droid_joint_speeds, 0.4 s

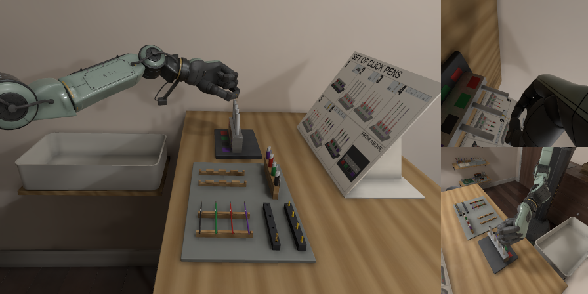R joints -31 24 79 -43 -38 -29, 788 267 969, 77 -51 -38, 58 81 8, 0, tips 22 46 129, 25 63 131, 8 54 75, -13 52 67. Torso joints 662. Camera 544 -578 1225, 20 88 -43, 98 -21 3

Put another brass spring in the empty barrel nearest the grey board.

[-0.01, 0.01, -0.03, -0.02, 0.02, 0.01, 1.00, 0.000, 0.000, 0.000, 0.000, 0.000, 0.000, 0.000, 0.000, 0.000, 0.000, 0.000, 0.000, 0.000]
